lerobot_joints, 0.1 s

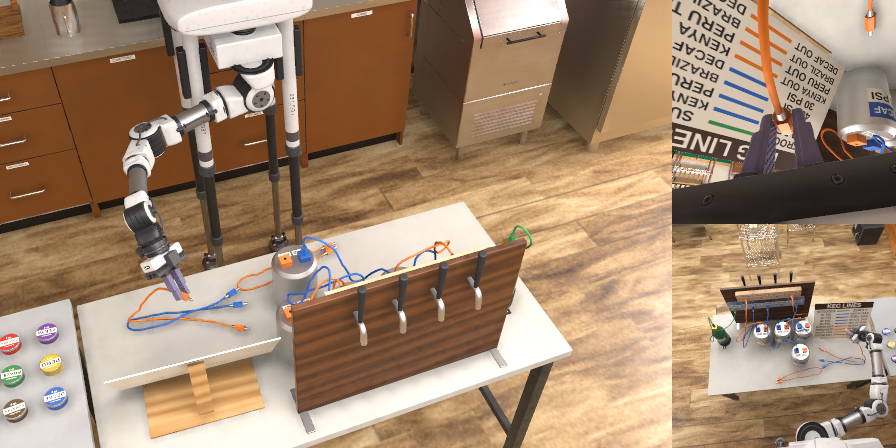R joints 81 84 -81 74 -78 64 124, 813 -375 992, 58 23 -78, -64 73 -25, 17. Torso joints 676. Base. Camera 2066 -445 2450, -66 26 -71, 36 93 1
{"j1.pos": 80.6, "j2.pos": 84.3, "j3.pos": -80.8, "j4.pos": 74.4, "j5.pos": -78.3, "j6.pos": 63.8, "j7.pos": 123.6, "grip.pos": 16, "t1.pos": 675.9, "forward.pos": 0.0, "left.pos": 0.0, "turn_left.pos": 0.0}

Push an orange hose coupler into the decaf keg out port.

{"j1.pos": 83.2, "j2.pos": 87.9, "j3.pos": -78.0, "j4.pos": 77.6, "j5.pos": -78.4, "j6.pos": 63.7, "j7.pos": 125.2, "grip.pos": 0, "t1.pos": 675.5, "forward.pos": 0.1, "left.pos": 0.0, "turn_left.pos": 0.0}
